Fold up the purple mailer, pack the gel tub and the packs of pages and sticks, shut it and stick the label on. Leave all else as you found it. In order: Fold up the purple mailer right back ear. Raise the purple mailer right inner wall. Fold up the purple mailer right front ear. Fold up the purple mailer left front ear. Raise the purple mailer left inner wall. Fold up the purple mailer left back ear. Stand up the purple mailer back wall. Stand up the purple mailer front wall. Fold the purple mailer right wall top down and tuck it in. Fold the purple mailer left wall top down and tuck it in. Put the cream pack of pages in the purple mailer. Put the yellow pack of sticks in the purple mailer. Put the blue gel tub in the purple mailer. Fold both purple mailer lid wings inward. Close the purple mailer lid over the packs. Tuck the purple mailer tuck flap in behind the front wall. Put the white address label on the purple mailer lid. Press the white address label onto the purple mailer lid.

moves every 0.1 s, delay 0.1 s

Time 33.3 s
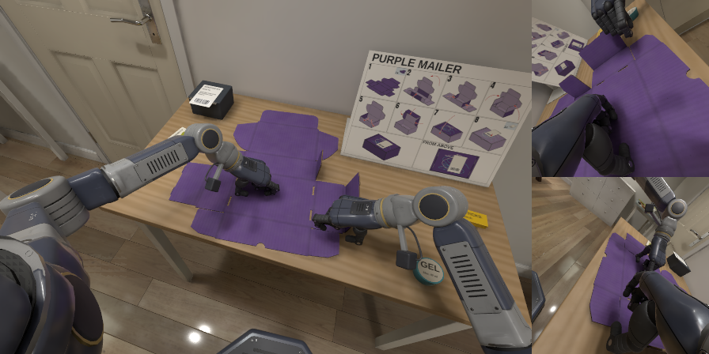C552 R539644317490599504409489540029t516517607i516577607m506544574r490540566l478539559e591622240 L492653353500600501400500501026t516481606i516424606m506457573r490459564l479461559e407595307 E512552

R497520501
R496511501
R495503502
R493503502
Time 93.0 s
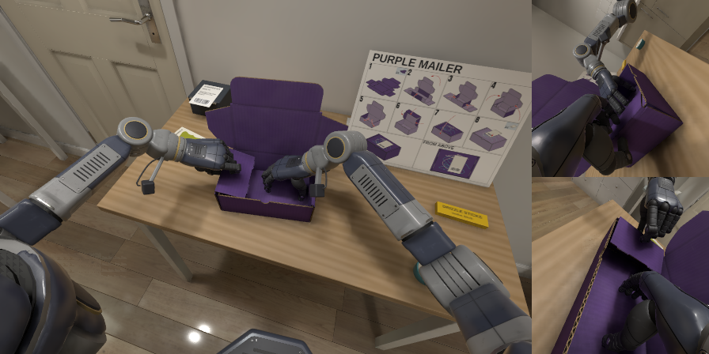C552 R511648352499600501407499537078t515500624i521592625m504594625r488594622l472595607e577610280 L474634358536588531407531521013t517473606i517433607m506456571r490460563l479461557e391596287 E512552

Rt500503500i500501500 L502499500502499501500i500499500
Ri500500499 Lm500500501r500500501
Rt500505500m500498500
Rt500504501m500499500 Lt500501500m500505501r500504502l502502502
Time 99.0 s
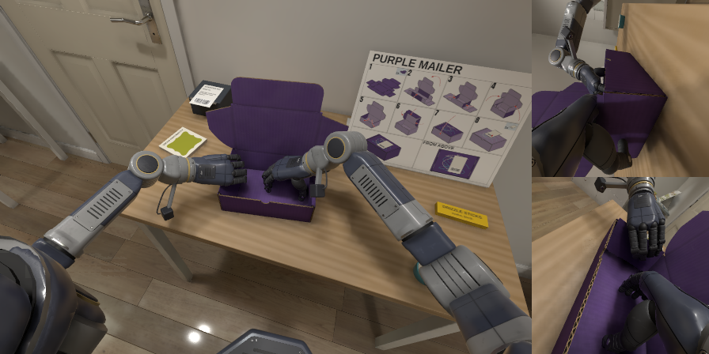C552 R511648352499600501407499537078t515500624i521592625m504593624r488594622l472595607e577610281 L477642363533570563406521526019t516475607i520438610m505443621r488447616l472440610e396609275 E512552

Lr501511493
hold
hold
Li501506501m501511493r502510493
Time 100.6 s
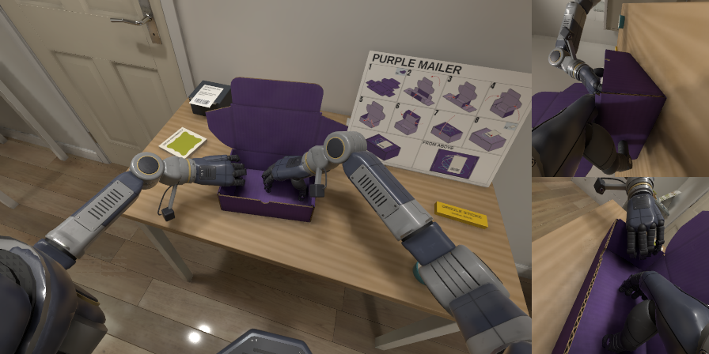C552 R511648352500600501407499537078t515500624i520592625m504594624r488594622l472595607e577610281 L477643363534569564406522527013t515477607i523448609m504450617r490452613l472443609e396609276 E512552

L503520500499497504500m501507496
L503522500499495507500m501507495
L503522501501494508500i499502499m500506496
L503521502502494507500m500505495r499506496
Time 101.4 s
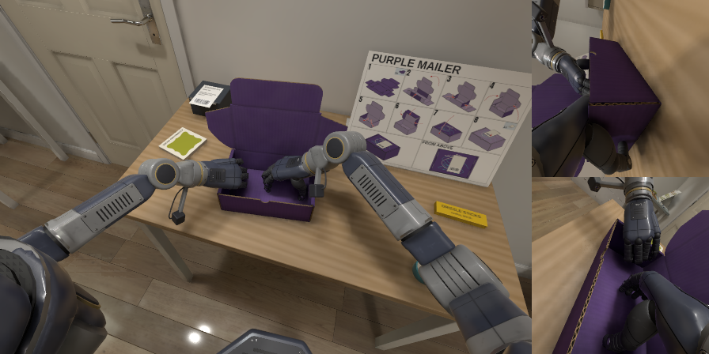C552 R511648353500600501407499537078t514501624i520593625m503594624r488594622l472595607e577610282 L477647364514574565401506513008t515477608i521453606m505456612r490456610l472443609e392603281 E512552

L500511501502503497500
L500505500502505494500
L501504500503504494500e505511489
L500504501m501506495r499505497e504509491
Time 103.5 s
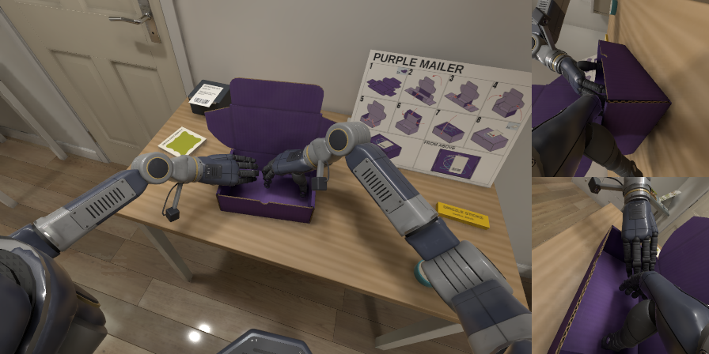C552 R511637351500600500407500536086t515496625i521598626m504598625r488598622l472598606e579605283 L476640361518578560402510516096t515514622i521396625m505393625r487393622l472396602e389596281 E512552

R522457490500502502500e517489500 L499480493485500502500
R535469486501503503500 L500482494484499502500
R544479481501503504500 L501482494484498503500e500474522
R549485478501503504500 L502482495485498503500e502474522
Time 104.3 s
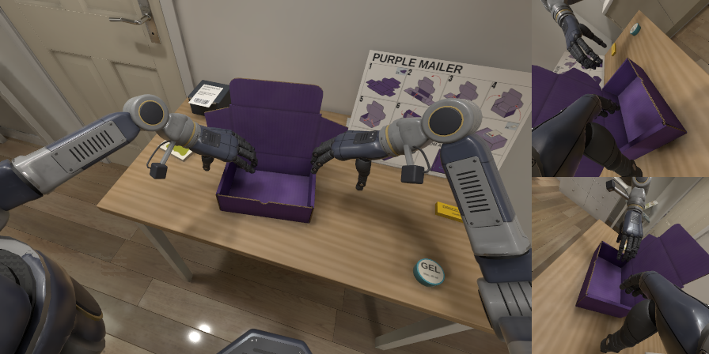C552 R543613337490599506411489544089t515495625i521599625m504599625r488600622l472600605e596609265 L475626356509597522401507508096t515512623i521396625m505393625r487393622l472396602e389578297 E512552

R530492487500502502500
R516495492500501501500
R506498496
hold
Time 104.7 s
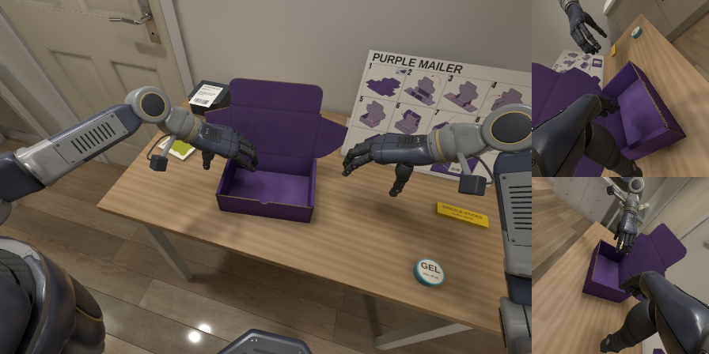C552 R554610332487599507412486546089t515495625i521599625m504599625r488600622l472600605e597610261 L476625355509598520401507508096t515512623i521396625m505393625r487393622l472396602e389578298 E512552

hold
hold
hold
L499499498
hold
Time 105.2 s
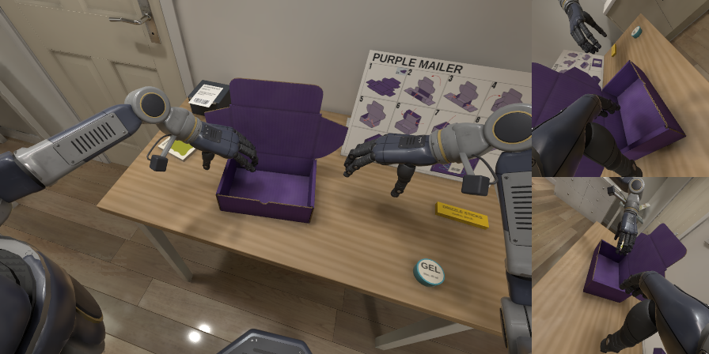C552 R554610332488599506412486546089t515495625i521599625m504599625r488600622l472600605e598610261 L476625355509598520401507508096t515512623i521396625m505393625r487393622l472396602e389578297 E512552

R500500499
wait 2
Li500498499
Lt500505498i500492496m499497498r500499499
Lt499512494i500484492m499489494r500493496l500496498
Lt501519489i500478487m500486491r501489493l500493495
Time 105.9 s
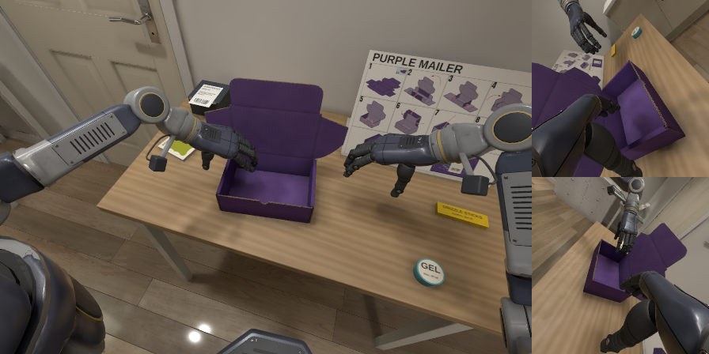C552 R554610332488599506412486546089t515495625i521599625m504599625r488600622l472600605e598610261 L475625355509597520401507508096t515515622i521394624m504391624r487392621l472396602e389578297 E512552

Lt502518486i500482487m500481486r501481487l499485487
Lt498511490i500486487r501487490l498483484
Lt499504495m500492493
Lt499502498r500494495
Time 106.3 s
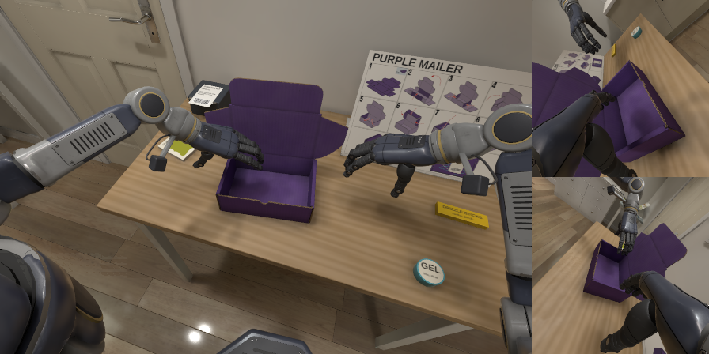C552 R554610332488599506412486546089t515495625i521599625m504599625r488600622l472600605e598610261 L475625355509597520401507508096t516535608i521374611m504372611r488375609l471383592e389578297 E512552

Li500499499m500499499l499496495
L495499498499498501500t500496504i500505504m500505504r499504503l501502502
L482496497496494501500r500505504
L468494497494490501500i500505504m500505504r500505504e487491484
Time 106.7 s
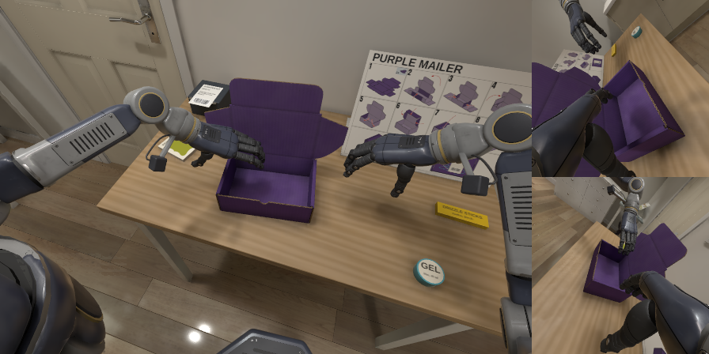C552 R554610332488599506412486546089t515495625i521599625m504599625r488600622l472600605e598610261 L475625355508598520400507507096t515535608i521371608m504371609r488371606l470378588e389577297 E512552

L457492497493487501500t500497502i500499500m500499500r500502502e484489478
L452492497492486502500t500493504i500503502m500501501e485490477
L452492499492485502500t500498501i500502502m500502502e487490478
L456493504493484501500t500496502i500504502m500503501e491490484
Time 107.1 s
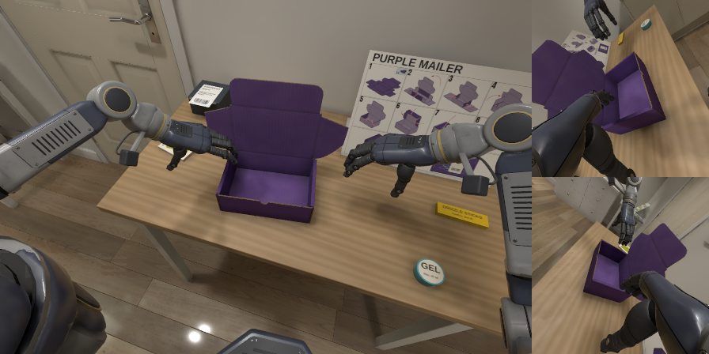C552 R554610332488599506412486546089t515495625i521599625m504599625r488600622l472600605e598610261 L454621354503600509401504485096t515528613i521376612m504375613r488376610l472382591e381572285 E512552

R501500499 L463494512494483501500t500503498i500500501m500501501e495490492
L471496520495483501500t500500501i500501500m500501500e499491501
L480497528497482501500t500495503i500504502m500502501e503493510
Re503498499 L487498535499482500500t500502499i500499500m500499500e507494517
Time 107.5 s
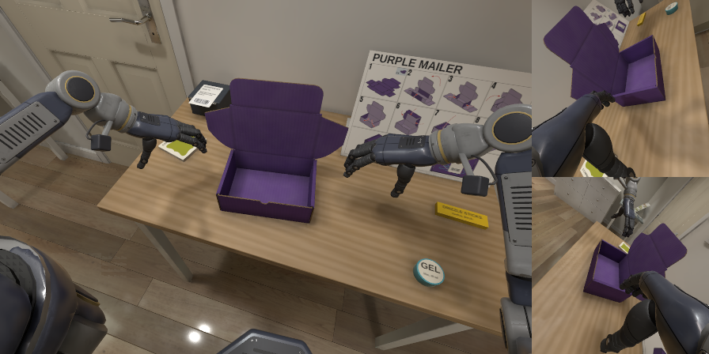C552 R554610332488599506412486546089t515495625i521599625m504599625r488600622l472600605e598610261 L440620359501600501407501463096t515529613i521377613m504377614r488376611l472382591e380570283 E512552

L492499540500482500500t500503498i500498499m500499500e510493523
L495500542501482500500i500498499
L496500543501482500500
L496499544501482500500
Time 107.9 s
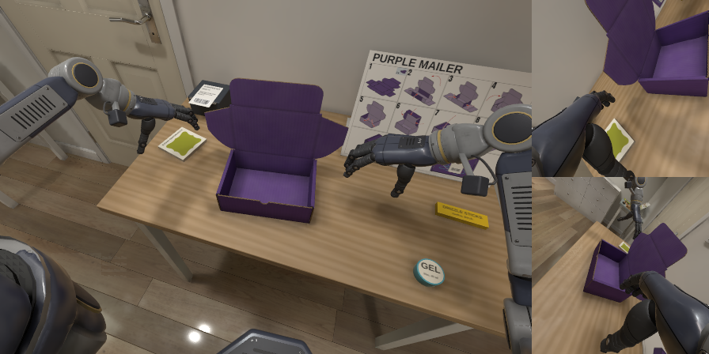C552 R554611332488599506412486546089t515495625i521599625m504599625r488600622l472600605e598609260 L436620379501600500423501436096t515529613i521377613m504377614r488376611l472382591e385567294 E512552

L496500544501483500500e518494526
L497507539502484500500e518495525
L497521530502487501500e517507520
L498530519501492501500e515516515
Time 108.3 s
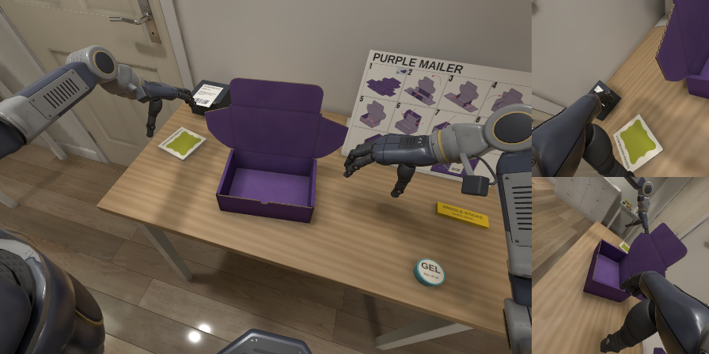C552 R554610332488599506412486546089t515495625i521599625m504599625r488600622l472600605e599609260 L434621395501600501439501421096t515530613i521377613m504377614r488376611l472382591e391565302 E512552

L500530508501496500500e510517509
L501522501501499500500
L500510498
L501502498
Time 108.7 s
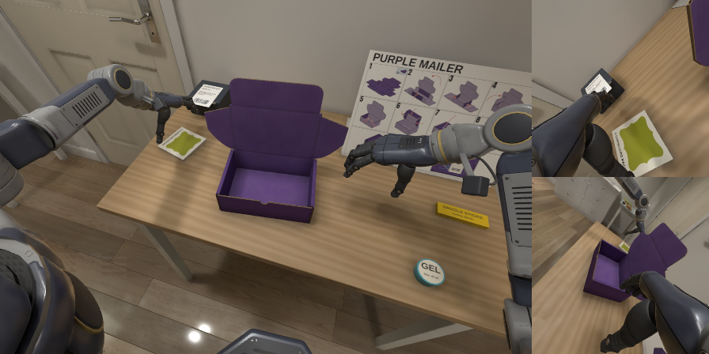C552 R554610332488599506412486546089t515495625i521599625m504599625r488600622l472600605e599609260 L434633401501600501446502416096t515530613i521377613m504377614r488376611l472382591e395571306 E512552

hold
hold
hold
hold
L500498499
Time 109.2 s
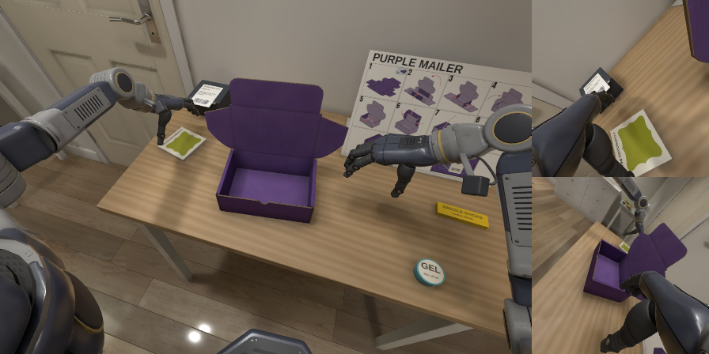C552 R554610332488599506412486546089t515495625i521599625m504599625r488600622l472600605e598609260 L434634401501600502446502416096t515530613i521377613m504377614r488376611l472382591e395572306 E512552

hold
hold
hold
L500511499t500495503i500505504m500505504r500505504l500504504
L499524499
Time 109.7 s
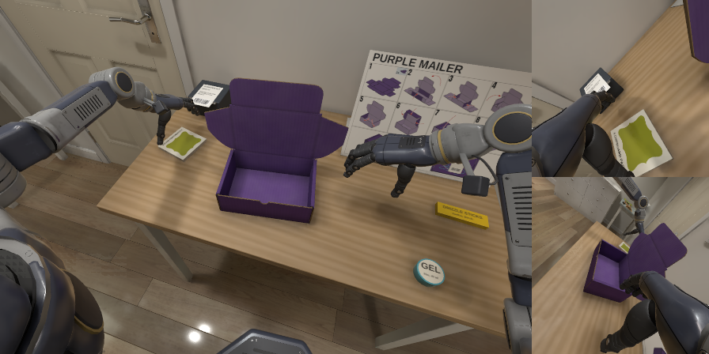C552 R554610332488599506412486546089t515495625i521599625m504599625r488600622l472600605e598609260 L434633401501600502446502416096t515530613i521377613m504377614r488376611l472382591e395572306 E512552

L499530499i500505504m500505504r500505504
L499529499500501500500t500498501i500503502m500503502r500503502e508515503
L500523499t500498501
L500515499t500498501
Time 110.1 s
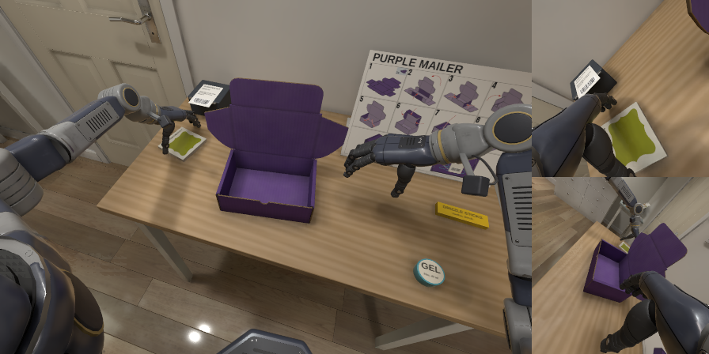C552 R554610332488599506412486546089t515495625i521599625m504599625r488600622l472600605e599609260 L433647401501600501445502417096t515524616i521383618m504383619r488382615l472386595e398579306 E512552

L501507499i500503501m500502500
Lt500501500i500501500m500501500
L500499499t501500500
Lt500500501m500499500
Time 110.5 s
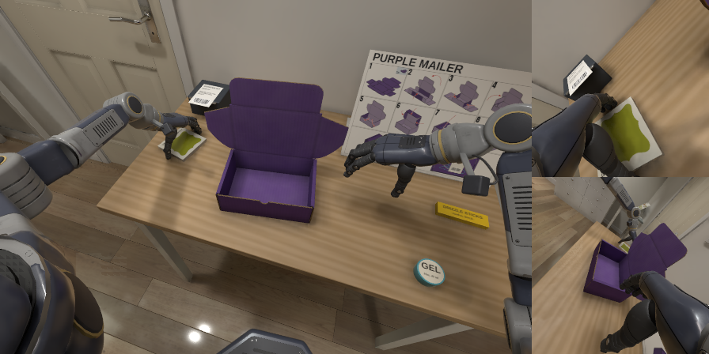C552 R554610332488599506412486546089t515495625i521599625m504599625r488600622l472600605e599609260 L433650401501600501445502417096t516523617i521385618m504384619r488383616l472386595e399581306 E512552

Lt500497502i500502502m500503502r500505503l500504503
Lt499495502i500503502m500504503l500505504
Lt500495502i500504503m500504503r500505503l500505503
Li500505503m500504503r500505503l500504503
Li500505503m500505503r500505503l500505503
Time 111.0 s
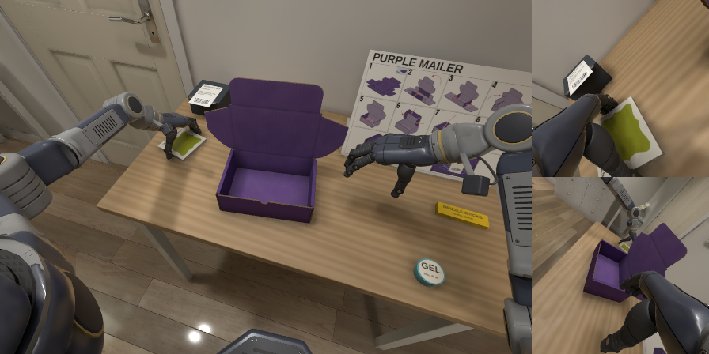C552 R554610332488599506412486546089t515495625i521599625m504599625r488600622l472600605e599609260 L433650401501600501445502417096t515518619i521388620m504387622r488388619l472391599e399581306 E512552

Lt500499501i500506503m500506503r500505502l500504503
Lt500497502i500506502m500507502r500506501l501504503
Lt500496502i500501500m500508501r500505500
Lt500501499m500507501r500501500l500502501
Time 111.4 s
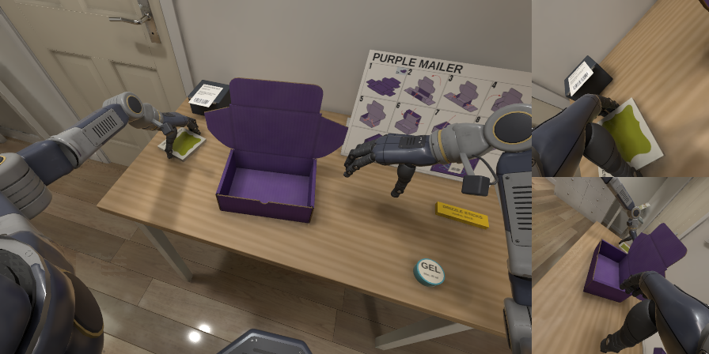C552 R554610332488599506412486546089t515495625i521599625m504599625r488600622l472600605e598609260 L433649401501600502445502417096t515517621i521394624m504390624r488395621l472397603e399581306 E512552

hold
Li500499500m500504501
hold
hold
Lm500499500
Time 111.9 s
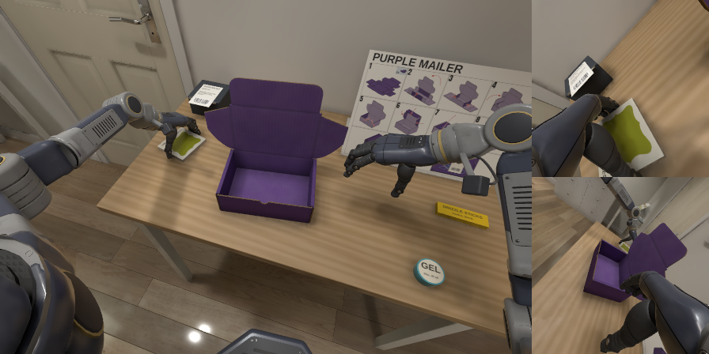C552 R554610332488599506412486546089t515495625i521599625m504599625r488600622l472600605e598609260 L433649401501600502445503417096t515518619i521392623m504392624r488395621l472398603e399581306 E512552

Lt500493502i500505501m500501500r500502501
Lt500485504i500509503m500503501r500503501
L500499498t500479505i500512503m500506501r500504501
L500489498t500482504m500507501
L501476499i500513504m500507501r500505501l500501501
L501460500m500505501r500505501
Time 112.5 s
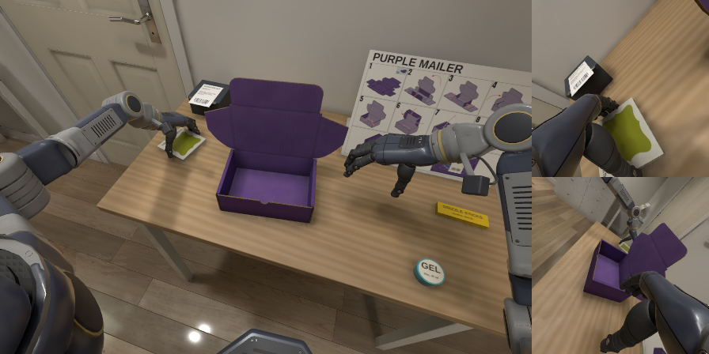C552 R554610332488599506412486546089t515495625i521599625m504599625r488600622l472600605e599609260 L433646401501600502445502417096t516514621i521394624m504394624r488395621l472398603e397578306 E512552

L501449498t499483503e492471500
L502448491500502500500e489471495
L504454482500505500500e487476490
R500500499 L507471467500511500500e483487482
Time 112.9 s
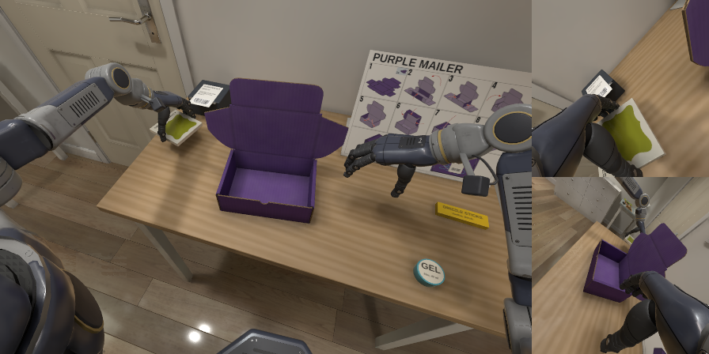C552 R554610332488599506412486546089t515495625i521599625m504599625r488600622l472600605e598609260 L433628400501600502444502417096t516514621i521393624m504394625r488395621l472399604e394569305 E512552

L511487454500515500500e480497474
L512496448499517500500e481504471
L513497447499518500500t498483503r500505501e484504473
L516498448499518499500e487506475
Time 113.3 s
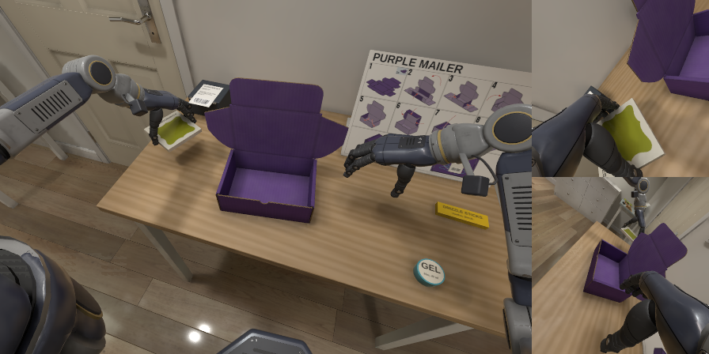C552 R554610332488599506412486546089t515495625i521599625m504599625r488600622l472600605e599609260 L437621382501600502429502430096t516514621i521394624m504394625r488395621l472399604e385566294 E512552

L520499451499519499500e491505481
L528500460500519500500
L536500470500519500500
L545500480499519500500e510503520
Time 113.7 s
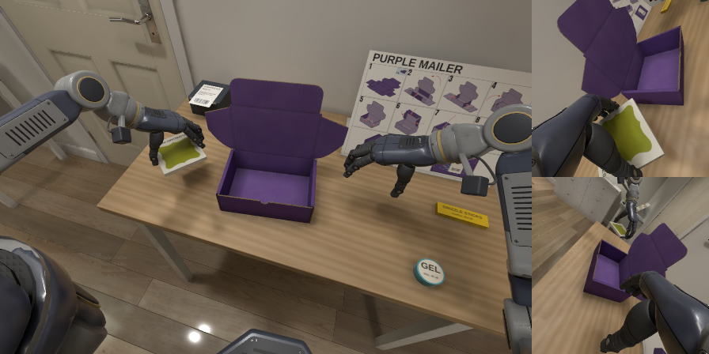C552 R554610332488599506412486546089t515495625i521599625m504599625r488600622l472600605e599609261 L446620362501600501412502452096t515514621i521394624m504394625r487395621l472399604e381568285 E512552

L551501488499519500500e517502531
L554501492499518500500t497484503r501506501e522502536
L554501495500517499500e526503537
L554501495500518499500e530503537
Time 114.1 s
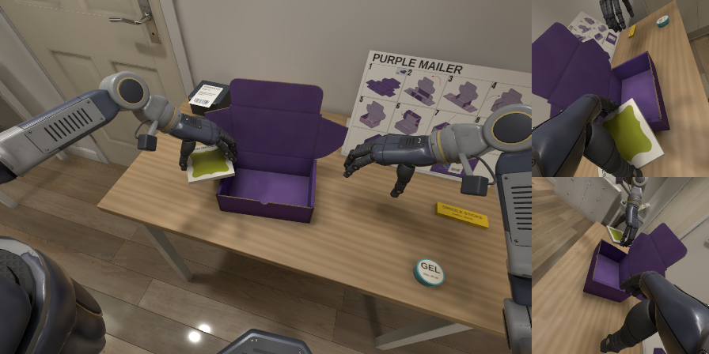C552 R554611332488599506412486546089t515495625i521599625m504599625r488600622l472600605e598609260 L467621355501600500402501479096t515514621i521394624m504394625r488395621l472399604e387569297 E512552

L554500495500518499500e535503537
L552502495500517500500e537503534
L548507495501516500500e539507530
L534519496501511500500e530513519
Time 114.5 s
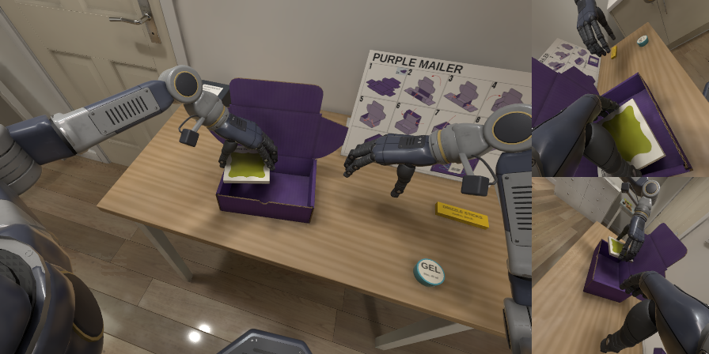C552 R554610332488599506412486546089t515495625i521599625m504599625r488600622l472600605e598609260 L490622353501600499400502506096t514514621i521394624m504395625r488395621l472399604e402570312 E512552

L518531498500506499500e518518508
L506538499t500484503e510521501
L501538499e506522497
L499534499e505519497
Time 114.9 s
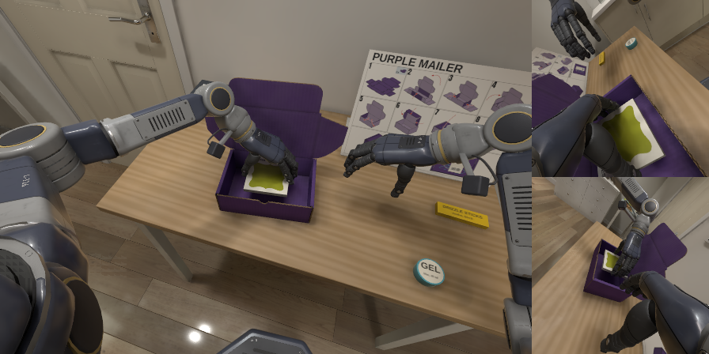C552 R554610332488599506412486546089t515495625i521599625m504599625r488600622l472600605e598609260 L500634352502600499402502518096t514514621i521394624m504395625r488395621l472399604e411577317 E512552

L499529499e504515497
L499521498
L500514499
L500507499
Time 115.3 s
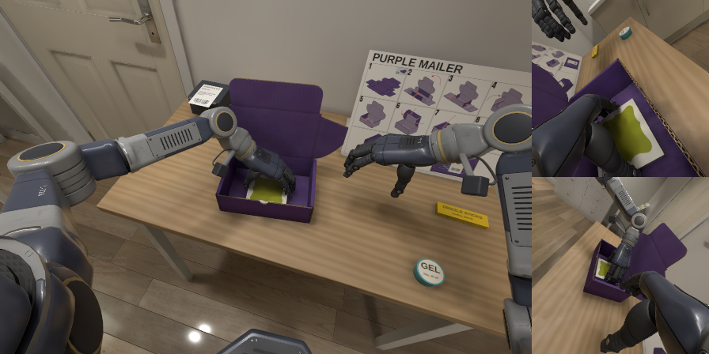C552 R554611332488599506412486546089t515495625i521599625m504599625r488600622l472600605e598609260 L500648352502600499402502517096t515514621i521394624m504395625r488395621l472399604e413585315 E512552

hold
hold
hold
R508501499500505500500t500508500i500491500m500492500r500492500 Lt499492502i500506502m500502501r500503501
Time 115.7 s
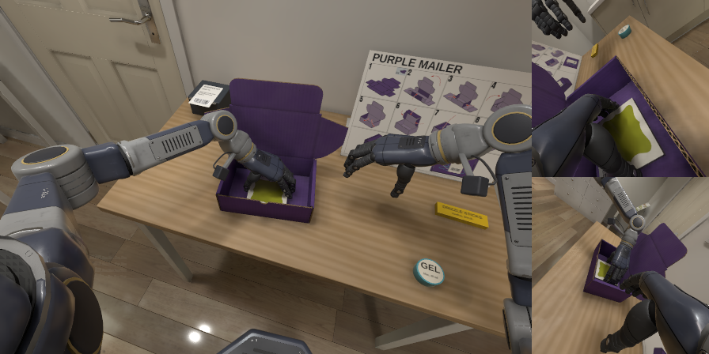C552 R554611332488599506412486546089t515495625i521599625m504599625r488600622l472600605e598610260 L500648353503600499402503517096t515514621i521394624m504395625r488395621l472399604e413585316 E512552

R518502499499511500500t500505501i500498501m500499500r500493500l500495502 L499499499t499500500i500501500m499500500r500499500
R525502500499515500500t500513501i500494501m500497500r500494500l500494503 L499491499t500501499i500499499m500498500r500499500l500499499
R528503500499518499500t500502500i500497500m500495500r500496500l500502499 L500481499t500502498i500497498m500497499r500497500l500498499
R529503499498519499500t500500499i500493499m500495500r500495500l500498501 L500469499t500503498i500496498m500496499r500496499l500496498
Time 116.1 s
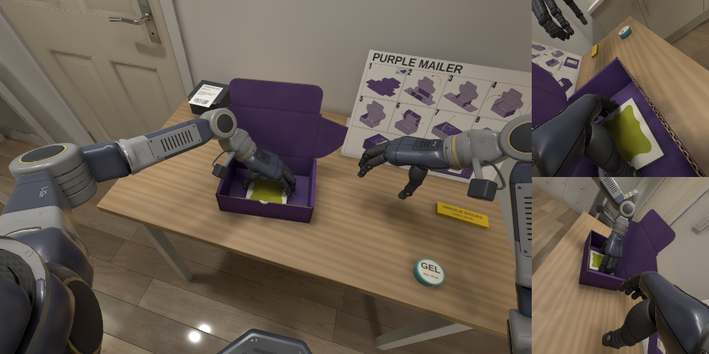C552 R562612332489599507422487561074t515505626i521593626m504595625r488592622l472595607e599611256 L500646352502600499402502518096t515516620i521393623m504393625r488394621l472400605e412584315 E512552

R528503498498518499500t500498499i500499499m500495500l501496502 L499461499t499505498i500491495m500489494r500491495l500489493e496478505
R528503499498518499500t500501499i500498500m500496500l500495502 L499455499t499508496i500491494m500489493r500493495l500486490e495473505
R529503500498519499500t500503500m500497500l500496501 L496452498500499500500t501506497r500492495e493476502
R529504500499519499500t500506500i500496500 L481461495500497499500t499503498r500494496l500495496e482483492
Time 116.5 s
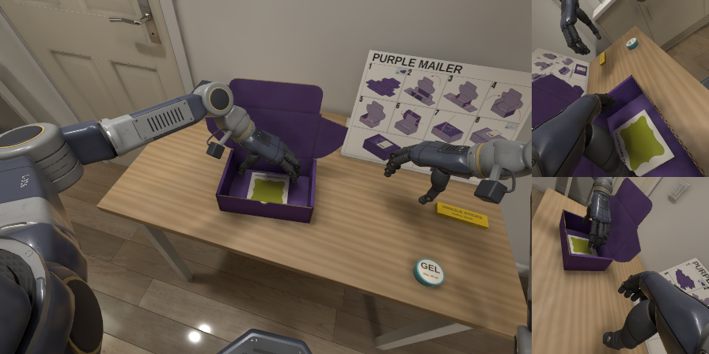C552 R577614332492600506445491583068t515505624i521588626m504588625r488588622l472591609e599614249 L499626352502600500401502517096t515524616i521383617m504381618r488384616l472386595e409573317 E512552

R529503499499518499500t501517500i500490500m500495500 L464472493500495498500t501501499l500498498e470491480
R529502499498518499500t500503500i500499500m500499500 L454482491500493497500e464497471
R528503499498518499500t500495500i500503500m500501500l500499501 L450489490500493497500e464502465
R529504500498518499500 L449491490500493497500e467504462
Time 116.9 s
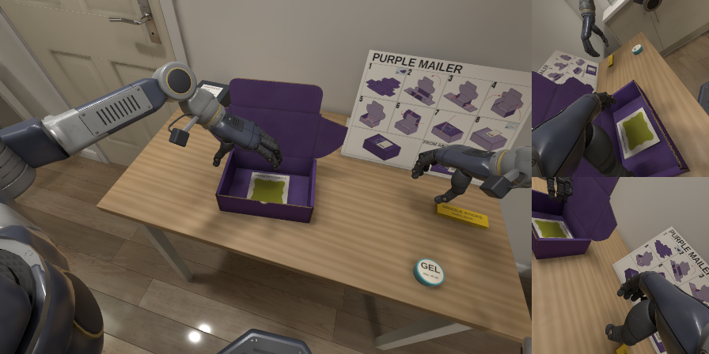C552 R590615332495600505470493595059t515511625i521585626m504586625r488588622l472590609e599615246 L481617349506600501400506508096t516525616i521382616m504380617r488380613l472385594e394571305 E512552

R529504500498518499500l501500500 L450491490499492497500e471503461
R530503500499519498500 L450492490499492498500e474501460
R529503499499519498500l500501500 L450492490500493498500e478501460
R529504499498518499500 L450491489500493498500e482503460
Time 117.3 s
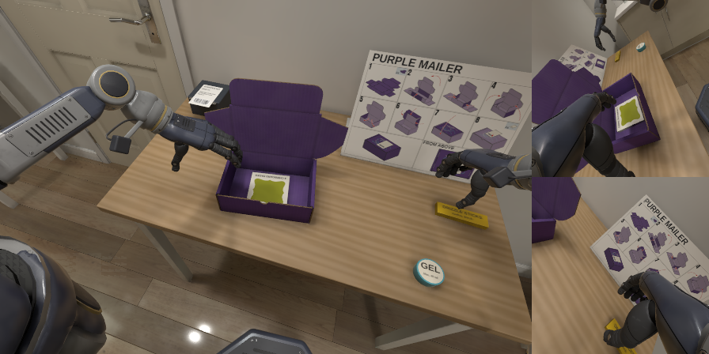C552 R602617332497600504495496600065t515507625i521587626m504587625r488588622l473588610e599615244 L462614346510600501401510497096t516525616i521382616m504380617r488380613l472385595e384572291 E512552

R529504500498518499500 L453491490499493497500e487502465
R529503500499519499500 L462493492499494498500
R529506500499518499500 L473495495500496499500
R527516500498516499500 L486498497
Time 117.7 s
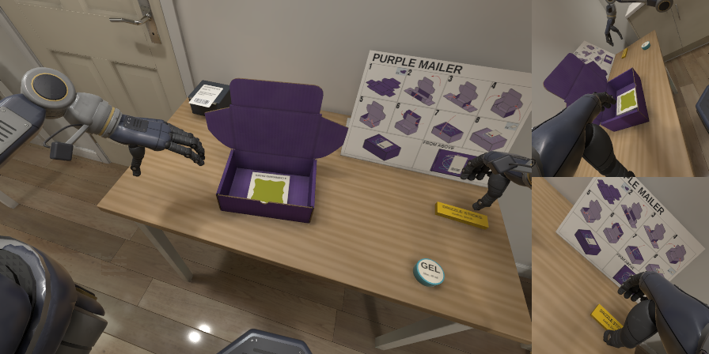C552 R616619332499600502526499597065t515506625i521587626m504587625r488588622l472590609e600614245 L443610343514599502402514487096t516525615i521382616m504380617r488380613l472385595e377573273 E512552

R522527500498513499500e495506495
R512529500499508499500
R504525499
R500514498
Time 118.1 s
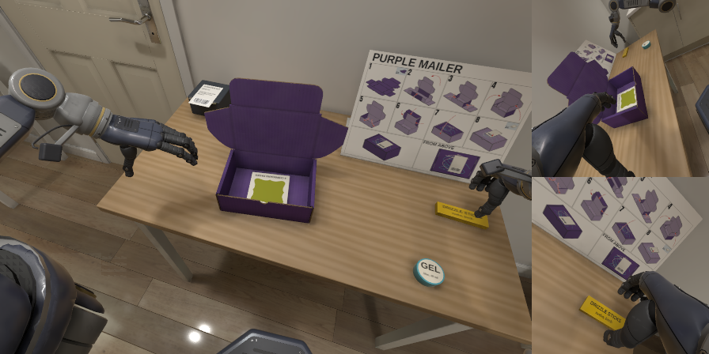C552 R622631332500600499538501592065t515506625i521587626m504587625r488588622l472590609e597618242 L441610342514599502402514487096t516525615i521382616m504380617r488380613l472385595e377573272 E512552

hold
hold
hold
R501512501t500503500i500497500m500496500r500496500l500496500
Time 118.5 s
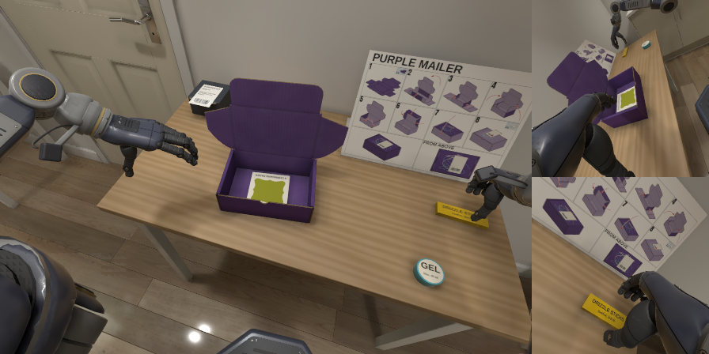C552 R622632332500600500538500593065t515506625i521587626m504587625r488588622l472590609e596618242 L441610342513599502402514487096t516525615i521382616m504380617r488380613l472385595e377573273 E512552

R503524503i500496500m500495500r500495500l500495500
R504530503501501500500t500503500m500495500r500495500l500495500
R504529503t500503500i500496500m500496500r500495500l500496500
R503523501t500503500i501496500m500497500 L500499499
